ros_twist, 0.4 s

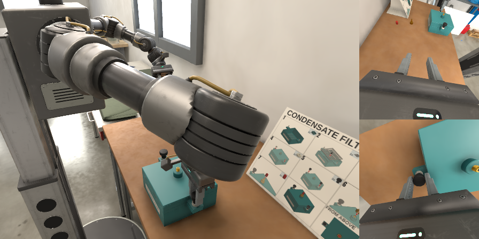R 321 -394 932, 0 0 -100, 0 100 0, 30. L 487 240 1035, -2 -85 -53, -100 1 1, 40. Base. Camera 81 -813 1454, 36 80 -48, 91 -41 0

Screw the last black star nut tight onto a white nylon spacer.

right_twist: {linear: {x: -0.001, y: -0.001, z: 0.000}, angular: {x: 0.00, y: -0.01, z: -0.01}}
right_gripper: {position: 0.043}
left_twist: {linear: {x: 0.000, y: 0.000, z: 0.000}, angular: {x: 0.00, y: 0.00, z: 0.00}}
left_gripper: {position: 0.040}
cmd_vel: {linear: {x: 0.000, y: 0.000}, angular: {z: 0.000}}
